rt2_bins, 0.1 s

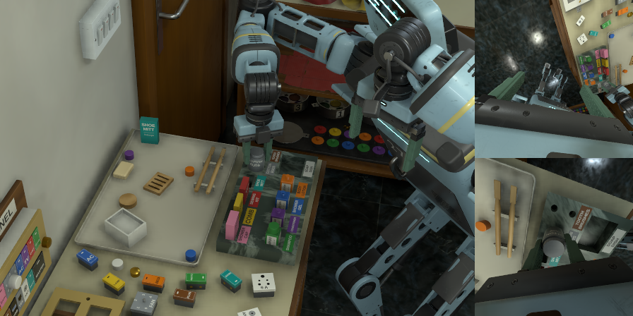R 365 -284 68, 0 0 -100, -97 23 0, 41. L 399 159 434, 0 -1 -100, 21 -98 1, 110. Base. Camera 1148 894 1255, -40 -65 -64, -86 50 3

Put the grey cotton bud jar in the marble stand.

0 128 128 128 128 128 128 135 128 128 128 128 128 128 0 128 128 128
